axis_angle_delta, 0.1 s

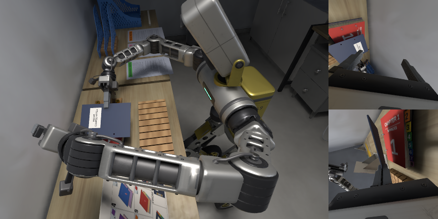R 527 -119 141, 20 88 -43, -8 -42 -90, 2. L 600 163 331, 53 -69 -49, 64 -6 77, 110. Base. Camera 382 503 728, -12 -67 -74, -97 23 -5

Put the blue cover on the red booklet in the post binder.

right position: 3.2 1.1 -1.8; rotation: 0.98 -0.18 -0.08 8.3; gripper: 0.0
left position: 0.0 0.0 0.0; rotation: 0.25 0.16 -0.95 0.2
base: 0.0 0.0 0.0
